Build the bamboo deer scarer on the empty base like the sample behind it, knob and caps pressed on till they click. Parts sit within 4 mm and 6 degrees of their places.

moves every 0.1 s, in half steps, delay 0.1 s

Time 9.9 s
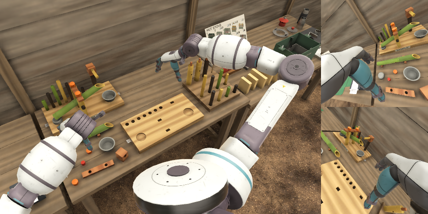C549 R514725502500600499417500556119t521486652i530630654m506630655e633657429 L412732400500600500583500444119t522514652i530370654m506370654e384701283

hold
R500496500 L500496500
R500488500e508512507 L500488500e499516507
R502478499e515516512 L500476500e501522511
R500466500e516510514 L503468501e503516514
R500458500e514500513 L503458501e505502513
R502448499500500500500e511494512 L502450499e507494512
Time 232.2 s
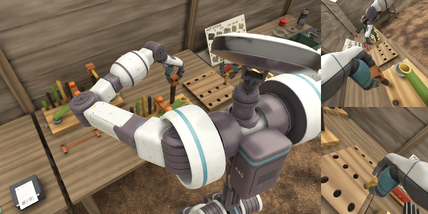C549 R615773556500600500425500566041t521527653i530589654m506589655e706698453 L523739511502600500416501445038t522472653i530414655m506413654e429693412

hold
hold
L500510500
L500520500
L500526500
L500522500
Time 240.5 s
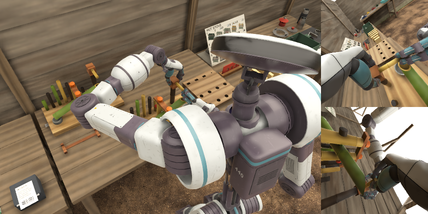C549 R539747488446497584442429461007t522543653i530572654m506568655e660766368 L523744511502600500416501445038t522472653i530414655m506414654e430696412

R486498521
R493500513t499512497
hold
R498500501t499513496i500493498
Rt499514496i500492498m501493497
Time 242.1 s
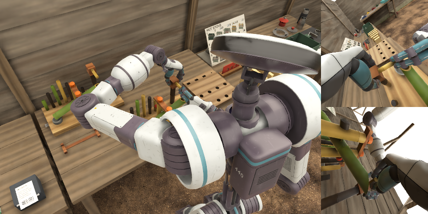C549 R537747491446497584442429461016t522539653i530577654m506573655e657768373 L523744511502600500416501445047t521477653i530409655m506409655e430696412

Rt500489500i500512500m500513500 Lt500502501
Rt500494500i500506500 Lt500499500
Ri500501500
hold
hold
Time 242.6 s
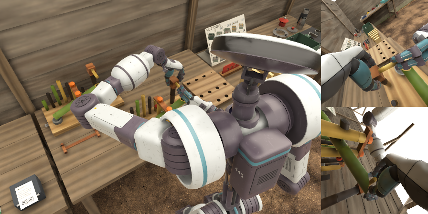C549 R537747491446497584442429461041t522528653i530589654m506588655e657768373 L523744511502600500416501445056t521480653i530404655m506404655e430696412

R505500493 L500490500
R514502479 L500472500
R521502471 L500458500
R521500471 L500456500
R523498479 L496458493
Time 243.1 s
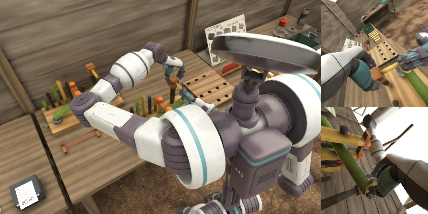C549 R540747486446497584442429461041t522527653i530588654m506588655e660766367 L523737511502600500416501445056t521480653i530404655m506404655e429694412

R529496487 L488458486e483472493
R542492498 L474458468
R558486512 L457460444
R575478526 L440464421
R587476536 L432474409
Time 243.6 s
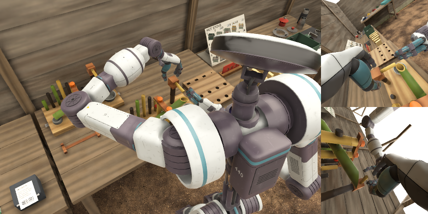C549 R550745486446497584442428461041t522527653i530588654m506588655e666763365 L517728503501600500416501445056t521480653i530404655m506404655e423689407

R589474541 L429484408
R587476540 L429488408e448480396
R572478534 L429490408e452474392
R553484524 L429488408
R530490514 L428488407
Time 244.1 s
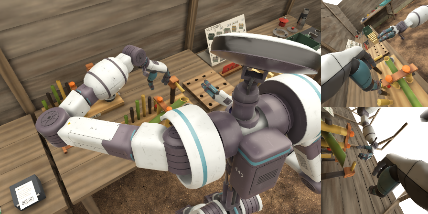C549 R571739495446497584442429460041t522527653i530588654m506588655e680757369 L500724480501600501416502445056t521480653i530404655m506404655e409684382

R512498505 L426488408
L426488408
L429488408
L430488410498500501500
L435490415e491454385
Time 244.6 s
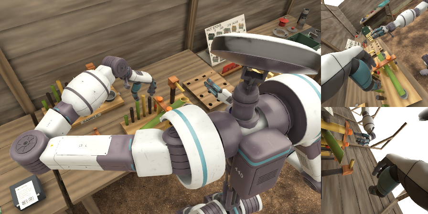C549 R574738496446497584442429461041t522527653i530588654m506588655e682755369 L482720457501600501416502445056t521480653i530404655m506404655e402678352

L444492428
L459494447
R501500502 L475496470
hold
L497500499
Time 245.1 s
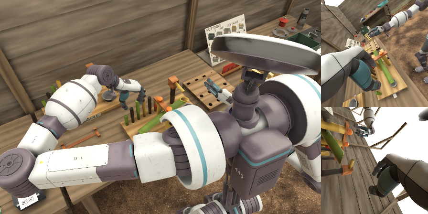C549 R574738496446497584442429461041t522527653i530588654m506588655e681756369 L471719443501600501416501445056t521480653i530404655m506404655e401669330

hold
hold
L503506501499494498500
L506512503498488496500
L510522506500478496500
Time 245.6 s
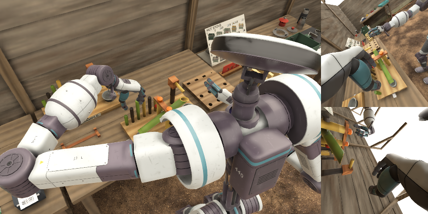C549 R574738496446497584442429461041t522527653i530588654m506588655e681756369 L471719443502600500418501443056t521480653i530404655m506404655e401669330

L514528509499470494500
L515534508498464492500
L514536509498462492500
L515538508501460493500
L516538509501460493500
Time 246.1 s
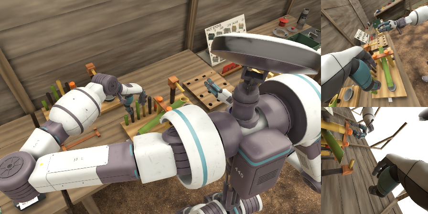C549 R574738496446497584442429461041t522527653i530588654m506588655e681756369 L475727445508600499437504423056t521480653i530404655m506404655e401670327

L516538509500462491500
L517538511500462491500
L517538511501462493500
L518536509501462493500
L518536509501460493500
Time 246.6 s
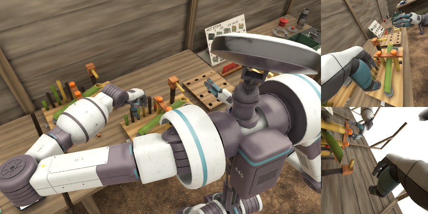C549 R574738496446497584442429461041t522527653i530588654m506588655e682756369 L480737449516599502470507405056t521480653i530404655m506404655e402675326

L517536507498460492500
L518536509498462492500e503526514
L516536509501462493500e505530518
L516538509501462493500
L518540509498460492500
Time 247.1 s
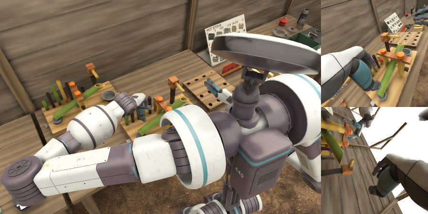C549 R574738496446497584442429461041t522527653i530588654m506588655e681755369 L484745451521598507501507400056t521480653i530404655m506404655e403680329

L519536510498460492500
L518536509499462494500
L518538509499462494500
L518536509499462494500
L518536509498462492500
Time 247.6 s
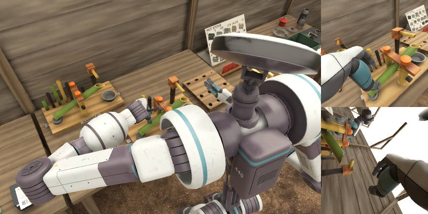C549 R574738496446497584442429461041t522527653i530588654m506588655e682756369 L488755453525596513534504406056t521480653i530404655m506404655e406693335

L515532508499466494500e519550528
L512526505500474496500e515538524
L508518503499484498500
L504512500499492498500
L501500502500496500500
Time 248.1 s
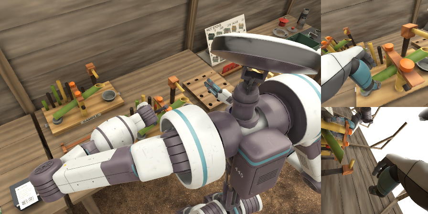C549 R574738496446497584442429461041t522527653i530588654m506588655e682756369 L491761455526595518555501416056t521480653i530404655m506404655e410704340

hold
hold
hold
L500518500
L500534500
L500548500
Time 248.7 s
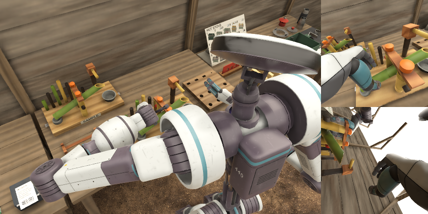C549 R574738496446497584442429461041t522527653i530588654m506588655e681756369 L491762455526595519556501417056t521480653i530404655m506404655e410706341

L500550500
L500546500
L500538500
L500522500
hold
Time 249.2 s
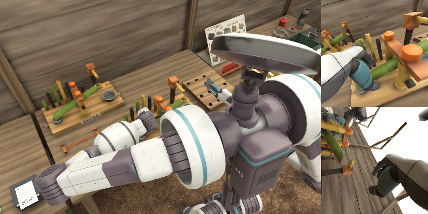C549 R574738496446497584442429461041t522527653i530588654m506588655e682756369 L491773455526595518555501417056t521480653i530404655m506404655e412710340

hold
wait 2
Lt500496500i500504500m500504500
Lt500495500i500506500m500506500
hold
Lt500496500i500506500m500506500
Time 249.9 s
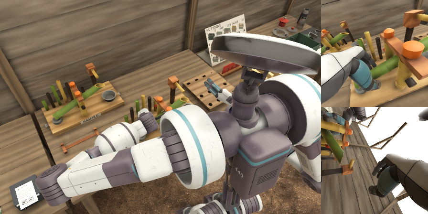C549 R574738496446497584442429461041t522527653i530588654m506588655e681756369 L491774455526595519556501417050t521477653i530407655m506407655e413711339

Lt500496500i500506500m500506500
Lt500496500i500506500m500506500
Lt500496500i500506500m500506500
Lt500495500i500506500m500506500
Lt500496499i500503499m500502499
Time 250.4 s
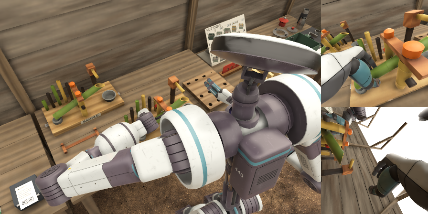C549 R574738496446497584442429461041t522527653i530588654m506588655e681756369 L491774455526595519556501417036t521472654i530416655m506416655e413711339

Lt501486497i500508498m500504498
Lt502476494i499514496m500506497
Lt502474493i499516495m500508497
L501498497t502473493i499518495m500510497
L503498494
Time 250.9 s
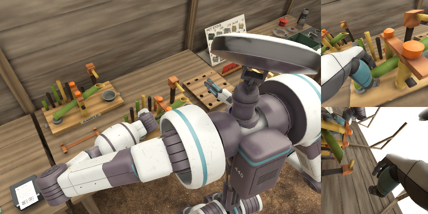C549 R574738496446497584442429461041t522527653i530588654m506588655e681756369 L491774455526595519556501417033t521470653i530417655m506417655e413711339

L505498493
hold
hold
hold
Lt502480495i500513496m501507497
Lt501493499i500504499m500502499
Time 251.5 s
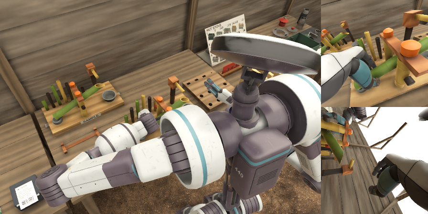C549 R574738496446497584442429461041t522527653i530588654m506588655e681756369 L492774454526595519556501417032t521470653i529417655m505417655e413711339

Lt500501500i500499500m500499500
hold
Lt500501500i500499500m500499500
Lm500499500
Lt500502500i500497500m500497500
Lt500506500i500492500m500493500
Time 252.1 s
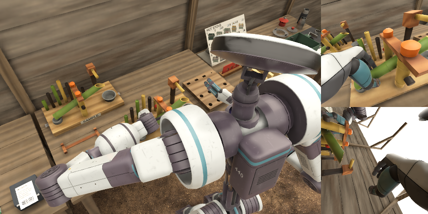C549 R574738496446497584442429461041t522527653i530588654m506588655e681756369 L492774454526595519556501417037t521473653i529415655m505415655e413711339

Lm500493500
Lt500503500
Lt501500500i500499500
Lt501499500
L499498498
L496488497t500499500
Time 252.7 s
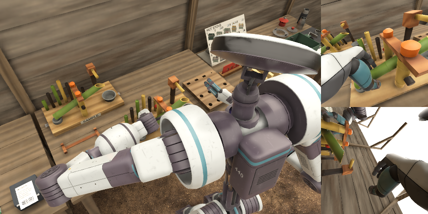C549 R574738496446497584442429461041t522527653i530588654m506588655e681756369 L492774454526595519556501417049t521477653i529407655m505407655e413711339

L494476497
L490470494e486472496
L487470493
L473464492
L453458488499502498500
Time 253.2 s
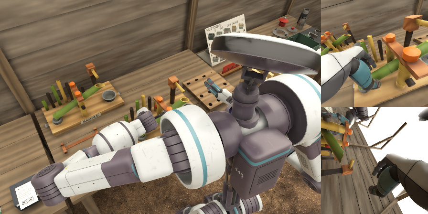C549 R574738496446497584442429461041t522527653i530588654m506588655e681756369 L490768453526595519556501417049t521477653i529407655m505407655e410705337

L431452484
L418452482
L416456483
L423462486
L441470491
